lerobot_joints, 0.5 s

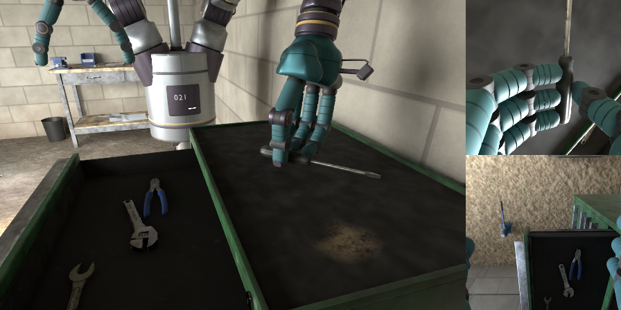R joints 2 10 -2 118 -25 53 -78, 533 -298 337, 0 0 -100, 0 100 0, 202, tips 0 -119 232, 37 116 235, 0 116 235, -37 116 235. L joints 2 63 0 53 -8 52 128, 962 155 156, 19 -23 -96, 59 -75 30, 14, tips 0 53 235, 37 11 215, 0 11 215, -37 12 215. Torso joints 199. Camera 1471 -112 395, -89 23 -40, 26 97 -1
{"right_j1.pos": 1.6, "right_j2.pos": 10.2, "right_j3.pos": -1.6, "right_j4.pos": 118.5, "right_j5.pos": -25.1, "right_j6.pos": 52.9, "right_j7.pos": -77.5, "right_grip.pos": 100, "right_thumb_x.pos": 0.0, "right_thumb_y.pos": -119.0, "right_thumb_z.pos": 232.1, "right_index_x.pos": 36.8, "right_index_y.pos": 116.4, "right_index_z.pos": 234.7, "right_middle_x.pos": 0.0, "right_middle_y.pos": 116.3, "right_middle_z.pos": 234.7, "right_ring_x.pos": -36.8, "right_ring_y.pos": 116.3, "right_ring_z.pos": 234.7, "left_j1.pos": 2.2, "left_j2.pos": 63.4, "left_j3.pos": -0.1, "left_j4.pos": 53.3, "left_j5.pos": -7.6, "left_j6.pos": 52.0, "left_j7.pos": 128.0, "left_grip.pos": 7, "left_thumb_x.pos": 0.0, "left_thumb_y.pos": 53.4, "left_thumb_z.pos": 234.6, "left_index_x.pos": 36.8, "left_index_y.pos": 11.2, "left_index_z.pos": 215.0, "left_middle_x.pos": 0.0, "left_middle_y.pos": 11.1, "left_middle_z.pos": 215.5, "left_ring_x.pos": -36.8, "left_ring_y.pos": 12.0, "left_ring_z.pos": 215.4, "t1.pos": 199.4}

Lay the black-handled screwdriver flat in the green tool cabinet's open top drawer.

{"right_j1.pos": 1.6, "right_j2.pos": 10.2, "right_j3.pos": -1.6, "right_j4.pos": 118.5, "right_j5.pos": -25.1, "right_j6.pos": 52.8, "right_j7.pos": -77.5, "right_grip.pos": 100, "right_thumb_x.pos": 0.0, "right_thumb_y.pos": -119.0, "right_thumb_z.pos": 232.1, "right_index_x.pos": 36.8, "right_index_y.pos": 116.3, "right_index_z.pos": 234.7, "right_middle_x.pos": 0.0, "right_middle_y.pos": 116.3, "right_middle_z.pos": 234.7, "right_ring_x.pos": -36.8, "right_ring_y.pos": 116.3, "right_ring_z.pos": 234.7, "left_j1.pos": -0.7, "left_j2.pos": 61.4, "left_j3.pos": 0.3, "left_j4.pos": 59.8, "left_j5.pos": -8.5, "left_j6.pos": 49.3, "left_j7.pos": 128.8, "left_grip.pos": 0, "left_thumb_x.pos": 0.0, "left_thumb_y.pos": 39.0, "left_thumb_z.pos": 232.2, "left_index_x.pos": 36.9, "left_index_y.pos": 17.7, "left_index_z.pos": 210.2, "left_middle_x.pos": 0.0, "left_middle_y.pos": 19.4, "left_middle_z.pos": 210.4, "left_ring_x.pos": -36.9, "left_ring_y.pos": 19.2, "left_ring_z.pos": 210.3, "t1.pos": 199.2}
